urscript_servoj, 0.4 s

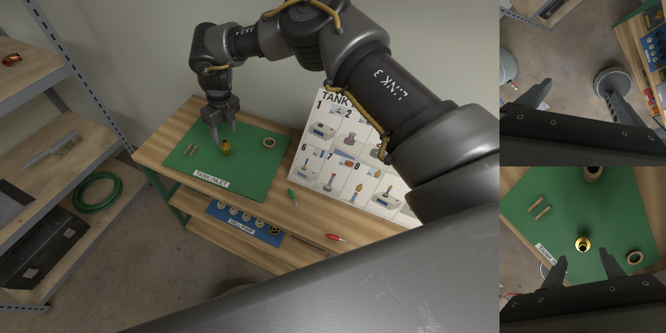R joints 99 0 -125 63 -62 24 127, 623 -90 113, -1 0 -100, 48 -88 -1, 60. L joints -1 131 2 113 -72 37 120, 356 535 381, 0 0 -100, 0 -100 0, 110. Torso joints 737. Base. Camera 120 -20 642, 55 -17 -82, -30 -95 0
servoj([1.7236, 0.0018, -2.1851, 1.0936, -1.0771, 0.4190, 2.2155]) # right
rq_move(116) # right
servoj([-0.0200, 2.2842, 0.0363, 1.9707, -1.2541, 0.6500, 2.0990]) # left
rq_move(0) # left
set_torso([0.737])
set_base([0.000, 0.000, 0.0000])

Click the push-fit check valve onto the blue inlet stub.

servoj([1.7012, -0.0011, -2.1885, 1.0810, -1.0643, 0.3990, 2.2135]) # right
set_base([0.000, 0.000, 0.0007])
